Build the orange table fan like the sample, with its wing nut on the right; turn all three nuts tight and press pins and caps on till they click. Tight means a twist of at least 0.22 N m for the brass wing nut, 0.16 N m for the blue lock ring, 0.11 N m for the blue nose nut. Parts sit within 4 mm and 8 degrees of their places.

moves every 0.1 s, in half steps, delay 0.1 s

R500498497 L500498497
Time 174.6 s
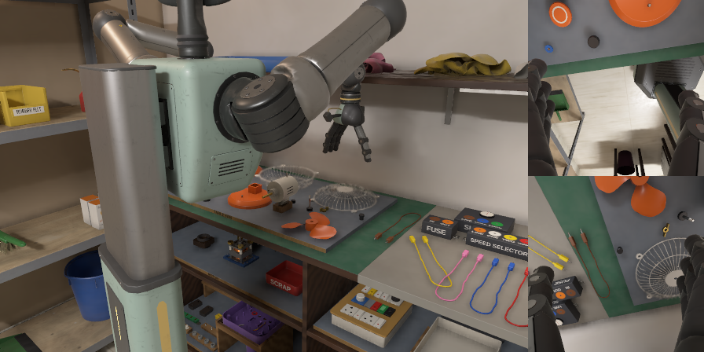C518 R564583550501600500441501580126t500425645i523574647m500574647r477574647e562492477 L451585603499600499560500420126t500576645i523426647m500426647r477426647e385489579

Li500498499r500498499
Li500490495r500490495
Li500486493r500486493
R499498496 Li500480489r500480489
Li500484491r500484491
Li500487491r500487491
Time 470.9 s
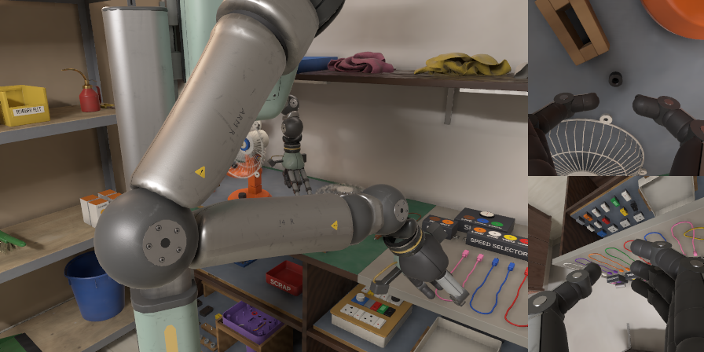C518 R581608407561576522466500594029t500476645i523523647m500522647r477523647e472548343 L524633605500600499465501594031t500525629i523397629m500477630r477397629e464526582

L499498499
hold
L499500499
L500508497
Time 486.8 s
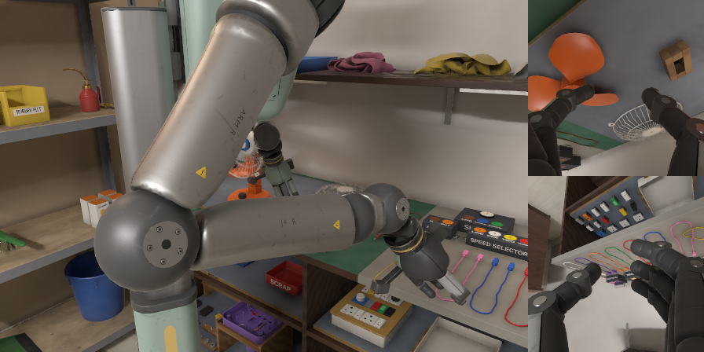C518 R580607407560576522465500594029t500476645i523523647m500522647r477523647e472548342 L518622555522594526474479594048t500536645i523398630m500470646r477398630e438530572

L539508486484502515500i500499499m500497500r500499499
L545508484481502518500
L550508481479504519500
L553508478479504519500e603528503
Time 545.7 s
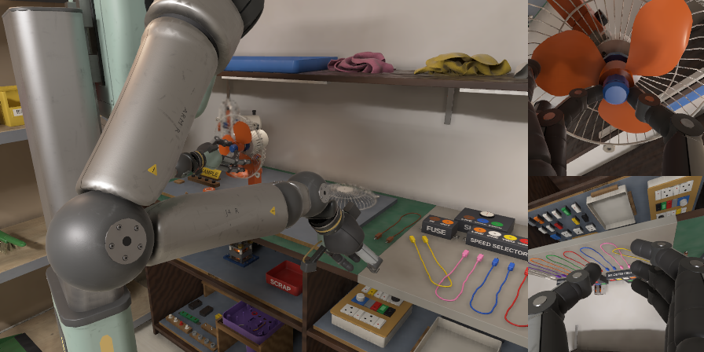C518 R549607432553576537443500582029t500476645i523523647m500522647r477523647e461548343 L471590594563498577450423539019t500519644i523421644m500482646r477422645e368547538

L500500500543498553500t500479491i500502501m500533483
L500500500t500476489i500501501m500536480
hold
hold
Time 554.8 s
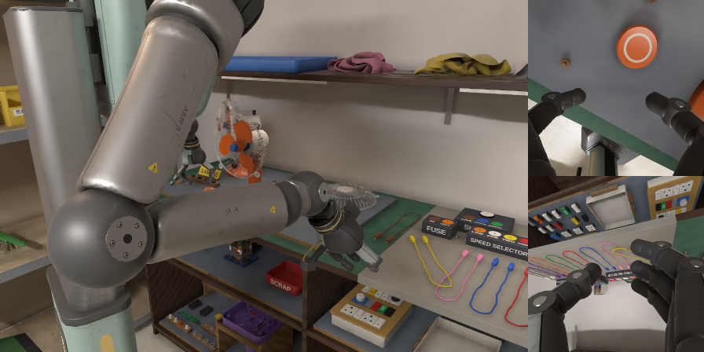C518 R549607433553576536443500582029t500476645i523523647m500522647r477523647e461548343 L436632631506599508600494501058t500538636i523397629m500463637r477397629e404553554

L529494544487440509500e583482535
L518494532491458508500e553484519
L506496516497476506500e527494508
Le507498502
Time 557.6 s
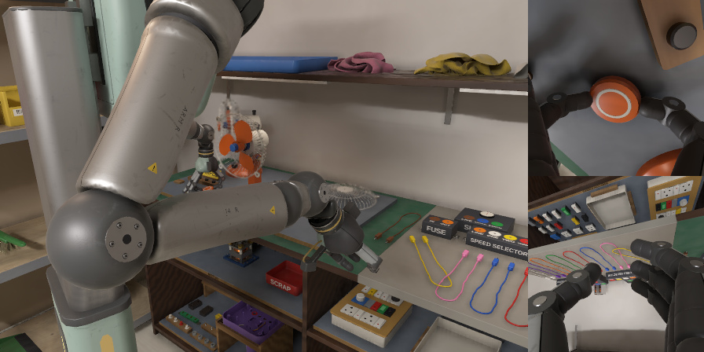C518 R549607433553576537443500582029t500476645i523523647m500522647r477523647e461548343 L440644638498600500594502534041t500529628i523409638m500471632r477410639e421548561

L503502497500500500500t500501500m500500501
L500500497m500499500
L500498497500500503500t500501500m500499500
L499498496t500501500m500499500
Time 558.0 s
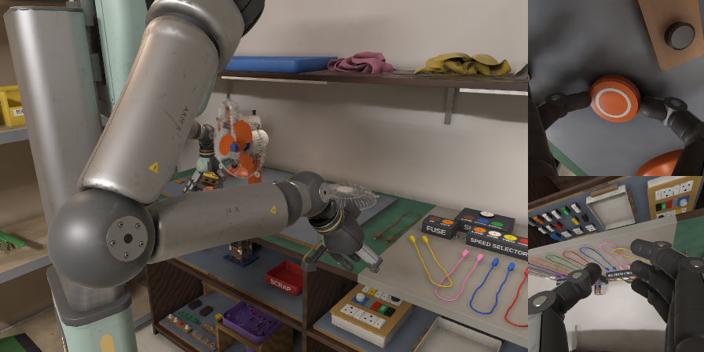C518 R549607433553576536443500582029t500476645i523523647m500522647r477523647e461548343 L441644638496600500594504533044t500531628i523408638m500469632r477410639e422547562

L497498497499500501500t500503501m500497500
Lt500506506i500497498m500493505r500495496
L500496497t500508507i500494496r500491493
L500496497t500504504i500488490m500497504
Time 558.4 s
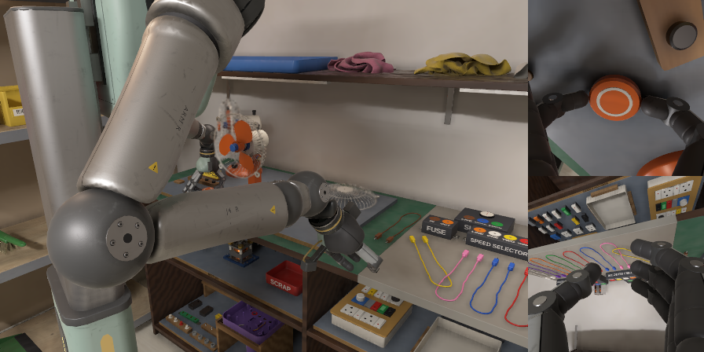C518 R549607433553576536443500582029t500476645i523523647m500522647r477523647e460548343 L440644638495600499594505533054t500535632i523407637m500463636r477409639e422547562

Li500491493m500501500r500494495
Lr500496497
Lt500501500r500496497
Lt500502500r500495496
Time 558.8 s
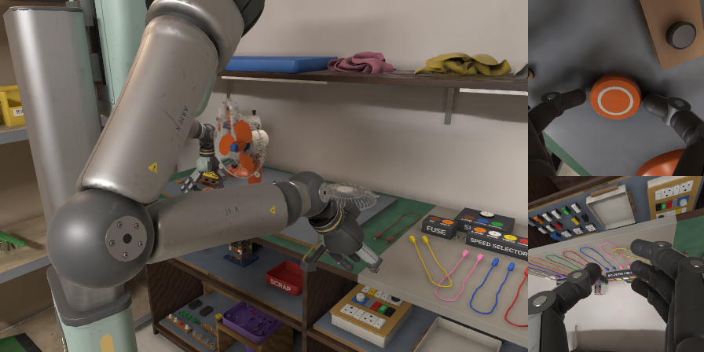C518 R549607433553576537443500582029t500476645i523523647m500522647r477523647e460548343 L440644638496600499594504533054t500535633i523399630m500464636r477404635e422547562

Lt500504501i500499499
Lr500496496
Lt500505502r500496496
hold
Lr500497498
Lt500499500m500501500r500496496
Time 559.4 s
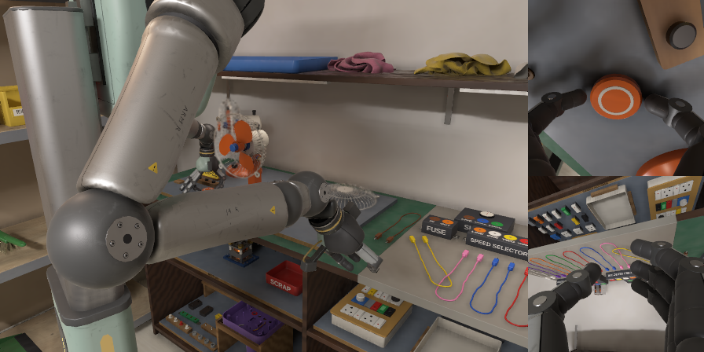C518 R549607433553576537443500582029t500476645i523523647m500522647r477523647e460548343 L440644638496600499594504533055t500537633i523398629m500464636r477401633e422547562

L500502497500500503500t500495499i500502501m500507499r500497497
L501504499t500491497i500506505m500514496r500502501
L500508497498500504500t500487496i500506505m500520493r500506505
L497508497498500504500t500490497i500506505m500515495
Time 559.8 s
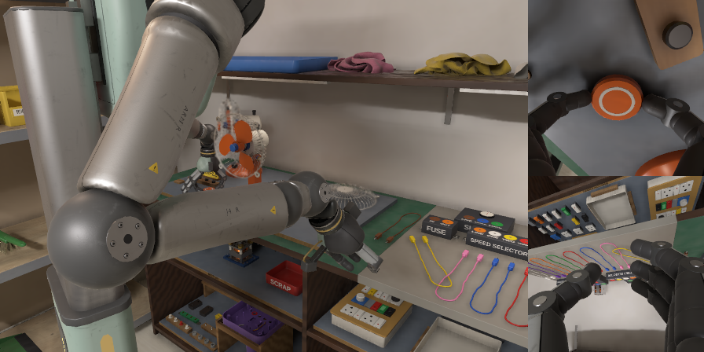C518 R549607433553576537443500582029t500476645i523523647m500522647r477523647e460548343 L441645639495600499594505533044t500533631i523402633m500471634r477401632e423546563

Lt500492498i500506505m500511496r500506505
Lt500494500i500507505m500510497r500507505
Lt500496501i500507504m500507498r500507505
Lt500492500i500507504m500512496r500507504
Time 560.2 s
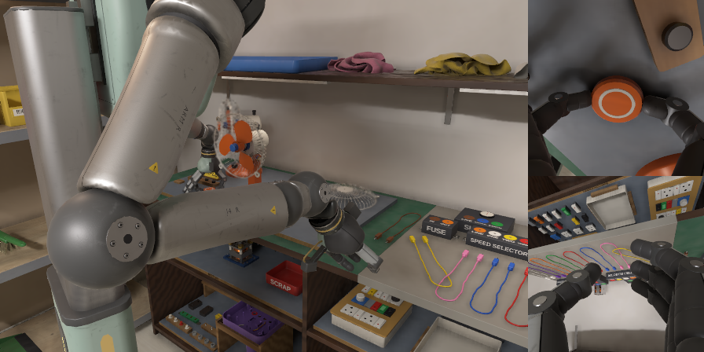C518 R549607433553576537443500582029t500476645i523523647m500522647r477523647e460548343 L441645639494600499594506533044t500533630i523407637m500471634r477408637e424545564

Lt500486497i500507504m500521491r500507504
Lt500485496i500507504m500523490r500506504
Lt500485494i500507504m500523488r500507504
Li500507504
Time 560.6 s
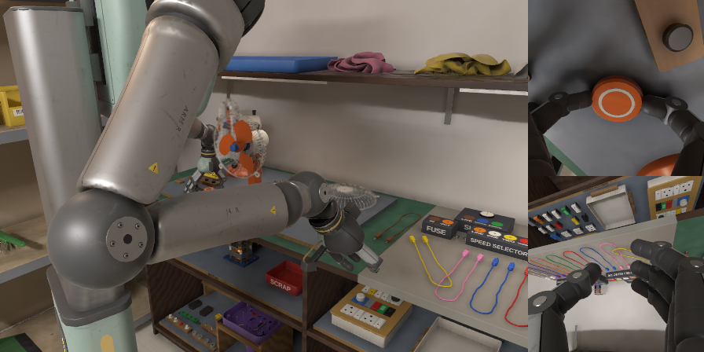C518 R549607433553576537443500582029t500476645i523523647m500522647r477523647e460548343 L441645639493600499594507533043t500532630i523412640m500471633r477413641e424545564

Li500507504r500504502
Li500507504r500504502
L499502496
L499498496i500507504r500505502
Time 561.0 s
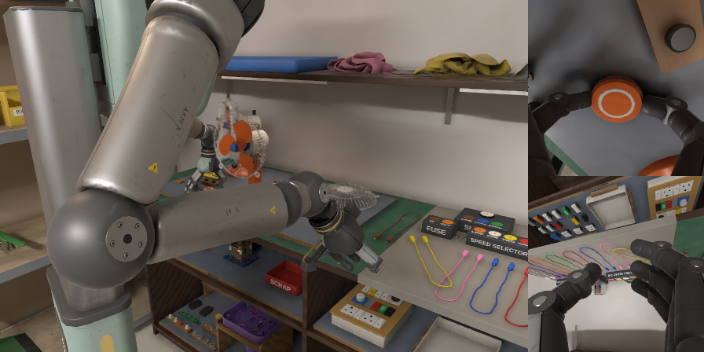C518 R549607433553576537443500582029t500476645i523523647m500522647r477523647e460548343 L440645639492600498594508533043t500531630i523414641m500471633r477415642e424545564

L500490494e494518487
L502482496i500507503r500505502e491522481
L500474497r500504502e492524480
L500464497e494524478
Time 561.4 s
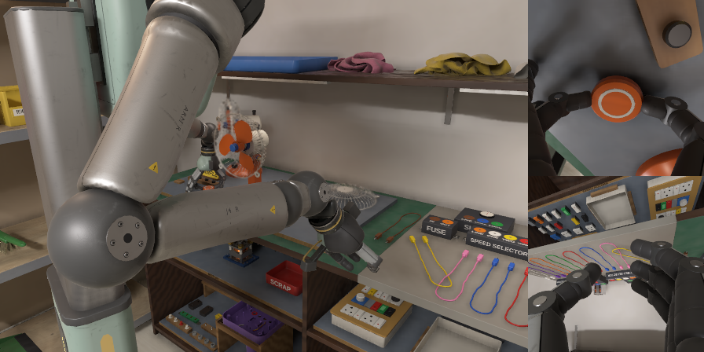C518 R549607433553576536443500582029t500476645i523523647m500522647r477523647e460548343 L441642638493600498594507533043t500531630i523421644m500471633r477420644e423549560

L497458494501502499500e494526473
L493452490502508496500
L487450480505520490500
L472454463512538484500
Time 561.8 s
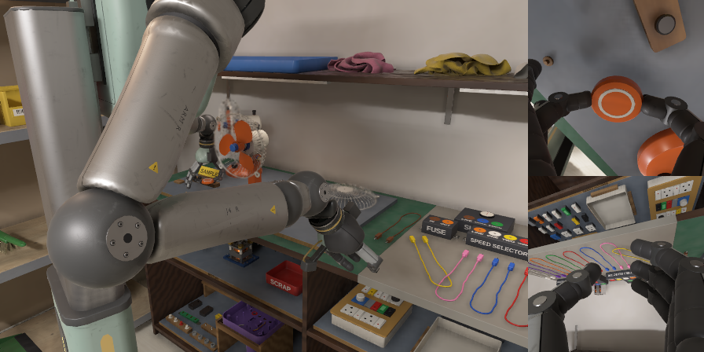C518 R549607433553576536443500582029t500476645i523523647m500522647r477523647e460548343 L440632637497600501596503526043t500531630i523422645m500471633r477422645e420556553

L461464449518550478500
L463476439521552478500
L473490432521550481500
L489508423521544484500
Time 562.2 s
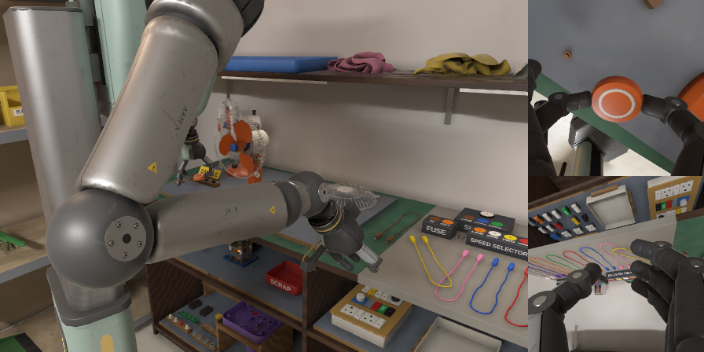C518 R549607433553576537443500582029t500476645i523523647m500522647r477523647e460548343 L433627625514598513599488489043t500531630i523422645m500471633r477422645e420567534

L504524415518536487500e502532417
L514538406515530489500e483530404
L522546399515528492500e467526392
L527546399515526492500e453518386
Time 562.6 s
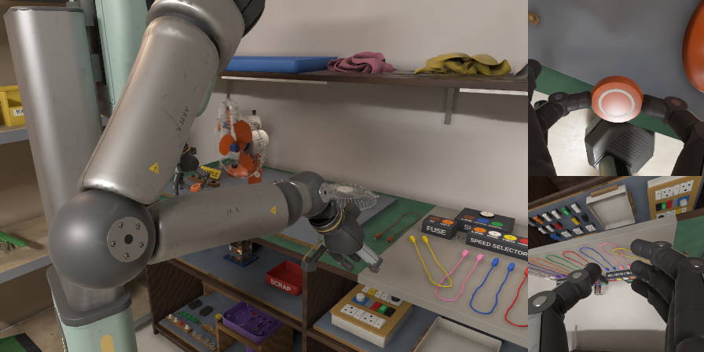C518 R549607433553576536443500582029t500476645i523523647m500522647r477523647e461548343 L435634605525595521592483463043t500531630i523422645m500471633r477422645e416574513

L533534405515522492500e458508392
L543514414515520492500
L554492423513518494500
L565468432512516495500
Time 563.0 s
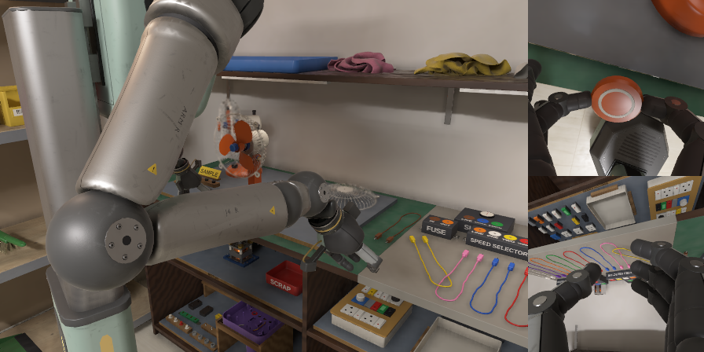C518 R549607433553576537443500582029t500476645i523523647m500522647r477523647e461548343 L445638587533591526584484448043t500531630i523422645m500471633r477422645e411575491

L572450440510514496500
L575440442509512498500e498490448
L577436445510512496500e469490463
L576436444510512496500e453488475
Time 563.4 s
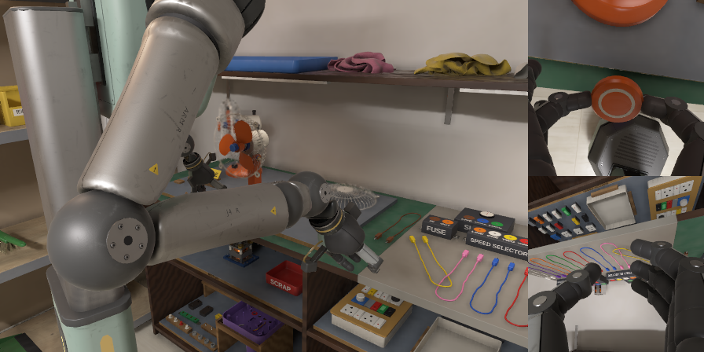C518 R549607433553576537443500582029t500476645i523523647m500522647r477523647e461548343 L461625574538588529578487438043t500531630i523422645m500471633r477422645e410573479

L577434445509512495500e454490485
L577434445510512496500e458490492
L577434445510512496500e468492491
L580434446510512496500e464492505
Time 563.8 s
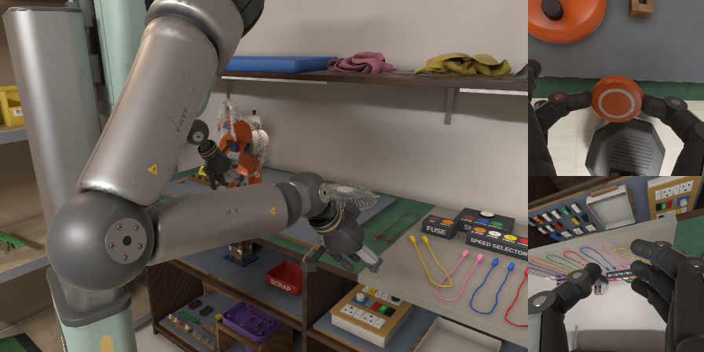C518 R549607433553576537443500582029t500476645i523523647m500522647r477523647e461549343 L478611562543585531572490431043t500531630i523422645m500471633r477422645e401571476

L579436450510512496500e446494541
L569444454509510498500
L563448456509510498500
L560450456509510498500
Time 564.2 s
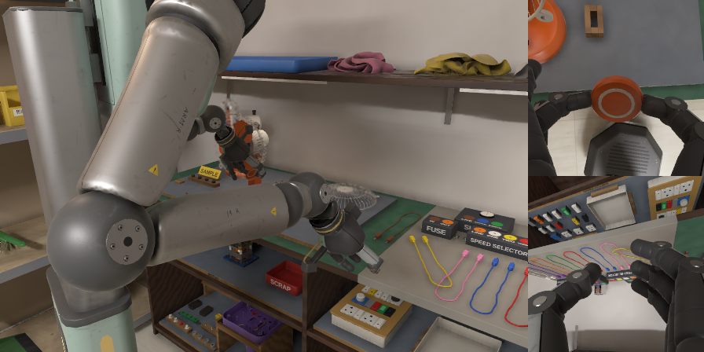C518 R549607432553576537443500582029t500476645i523523647m500522647r477523647e461548343 L492600552546582533566493426043t500531630i523422645m500471633r477422645e391570486

L560450456507508496500
L560452456506508497500
L566448453507510499500
L569444448510510499500
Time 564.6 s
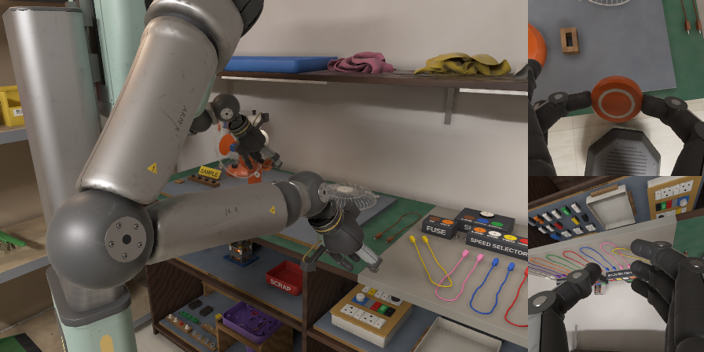C518 R549607433553576536443500582029t500476645i523523647m500522647r477523647e461548343 L507588542550579535561497421043t500531630i523422645m500471633r477422645e392562536

L560448453510510499500
L547458462507508499500
L527476473
L509488489
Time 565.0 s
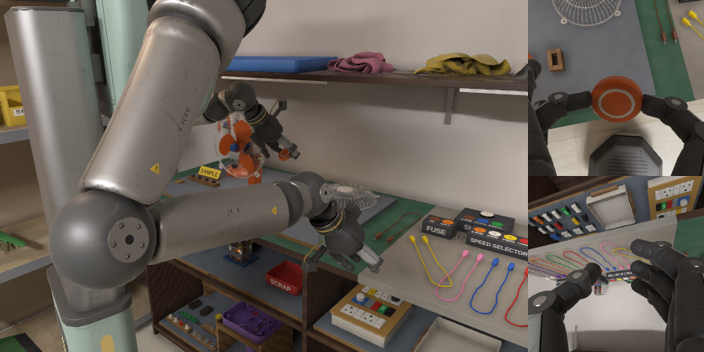C518 R550608433553576537443500582029t500476645i523523647m500522647r477523647e461548343 L517580535552577538557501418043t500531630i523422645m500471633r477422645e406558549

L500496497499502499500
hold
hold
hold
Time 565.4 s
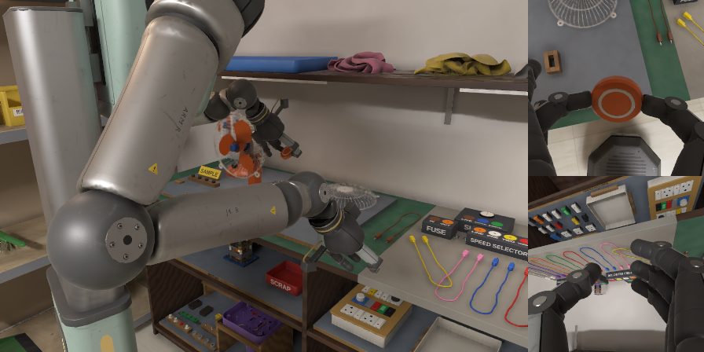C518 R549607433553576537443500582029t500476645i523523647m500522647r477523647e461548343 L517579535552577537557501418043t500531630i523422645m500471633r477422645e408559547

B506499500
B520496500
B535493499
B545492499
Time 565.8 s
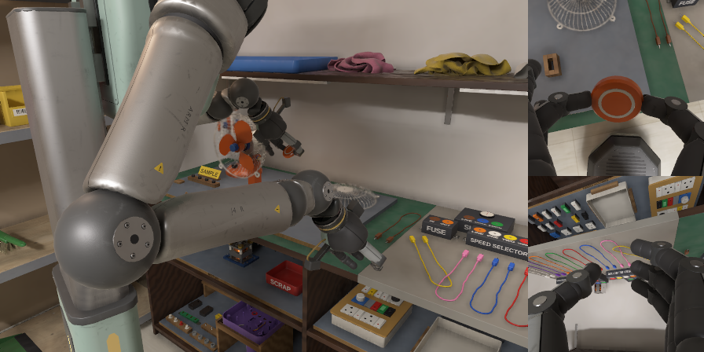C518 R553607434554576537443500582029t500476645i523523647m500522647r477523647e464548345 L520578536553576537557500418043t500531630i523422645m500471633r477422645e411559549

B548491499
B544492499
B533494499
L486494494501500499500 B517497499
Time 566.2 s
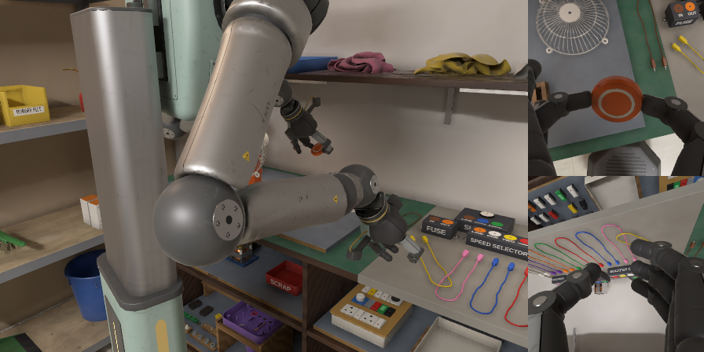C518 R574608443553577536444500583029t500476645i523523647m500522647r477523647e482548353 L542580545552577536556501417043t500531630i523422645m500471633r477422645e429559557

hold
hold
hold
hold
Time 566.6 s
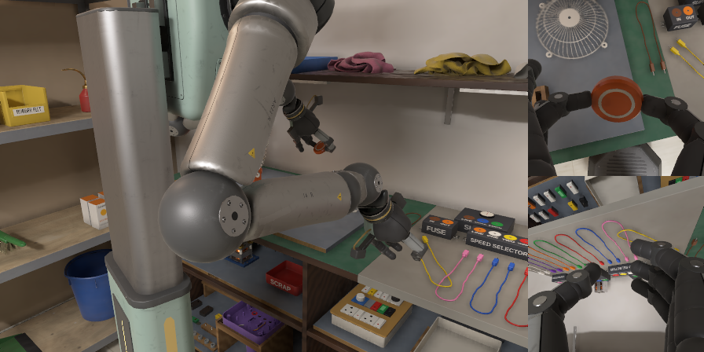C518 R573607443554576536444500583029t500476645i523523647m500522647r477523647e485548354 L541579545553576537556501417043t500531630i523422645m500471633r477422645e433559560

hold
hold
hold
hold
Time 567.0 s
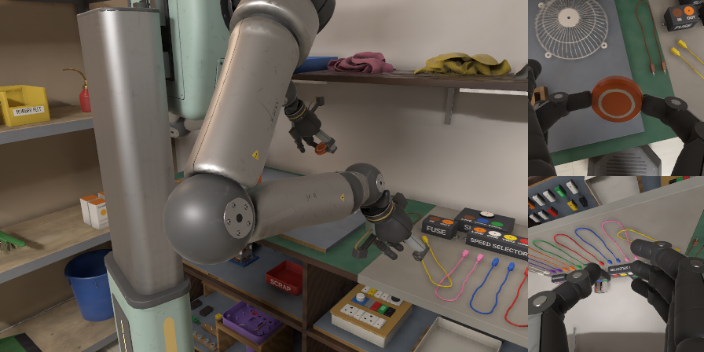C518 R575608444553577536444500583029t500476645i523523647m500522647r477523647e485548354 L543580546552577537556501417043t500531630i523422645m500471633r477422645e434559559

hold
hold
R500502500 L500502500
R500510500e500512500 L500512500e501512499
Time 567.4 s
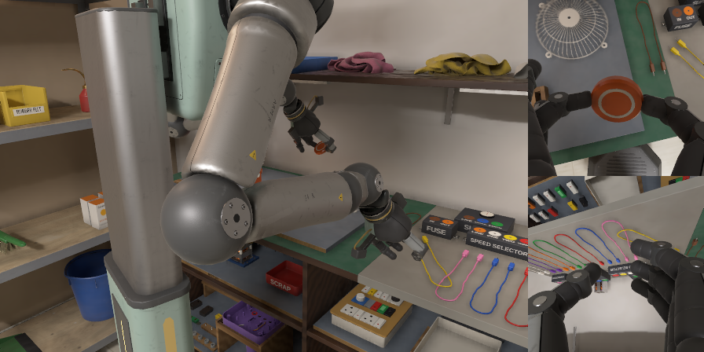C518 R574607443553576536444500583029t500476645i523523647m500522647r477523647e485548354 L543579545553577537556501417043t500531630i523422645m500471633r477422645e434559559

R500522500e500524500 L499522499e501524499
R499532499e500534500 L499530499e501536499
R497540500e500540500 L499538499e500538500
R497550500e499544501 L497550500e498538504
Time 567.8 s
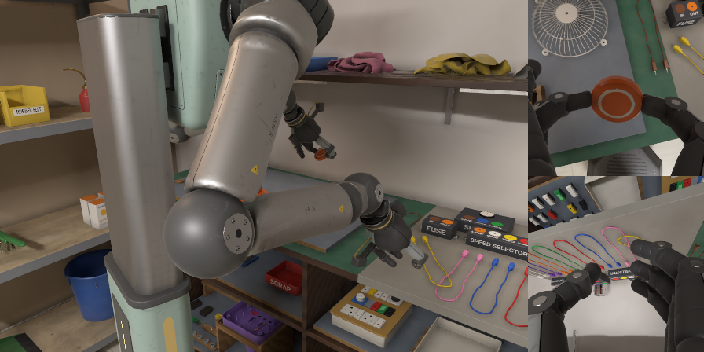C518 R575615443553576536444500583029t500476645i523523647m500522647r477523647e485555355 L543586545553577537556501417043t500531630i523422645m500471633r477422645e434565559

R499550499e500544503 L497552500e498538507
R499542499e500542500 L497544500e500540503
R499540499e500542500 L499540499e500544500
R499540499e500542500 L499538499e500544497
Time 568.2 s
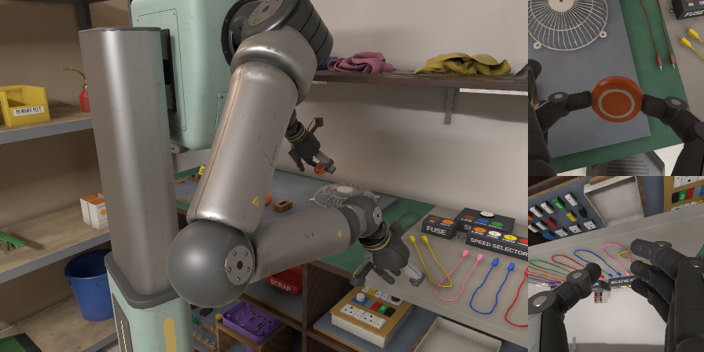C518 R575624443553576536444500583029t500476645i523523647m500522647r477523647e485562355 L543596545553577537556501417043t500531630i523422645m500471633r477422645e433572560

R499540499e500542500 L499540499e500542500
R497540500e500542500 L499542499e500540500
R497538500e500540500 L497538500e500542500
R499540499e500542500 L497538500e500542500
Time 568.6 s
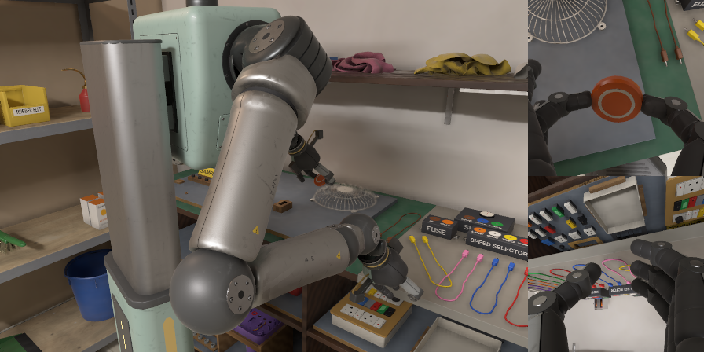C518 R575634443553576536444500583029t500476645i523523647m500522647r477523647e485574355 L543606545553577537556501417043t500531630i523422645m500471633r477422645e433583560

R499542499e500542500 L499540499e500542500
R499540499e500542500 L499540499e500540500
R499540499e500542500 L499540499e500542500
R497538500e501542499 L497538500e500544497
